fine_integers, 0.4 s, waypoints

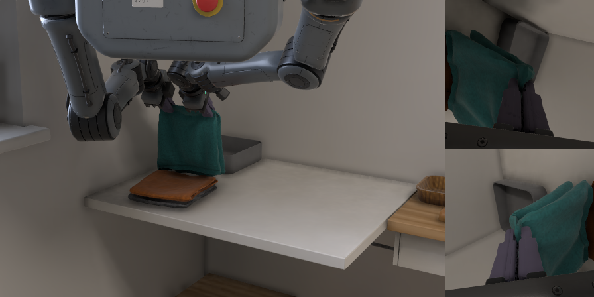R 660 78 223, 76 -15 -64, -62 13 -77, 7. L 687 195 225, 75 -16 -64, 62 -13 77, 7. Base. Camera -1139 -247 603, 95 15 -26, 16 -99 1
65994,7765,22271,-15420,18891,-8877,712,68677,19483,22473,18397,14918,7025,655,0,0,0

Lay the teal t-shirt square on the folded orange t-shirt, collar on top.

53914,10200,12286,-15175,18594,-9230,588,56469,21963,12543,18099,14666,7261,583,18,-12,-1
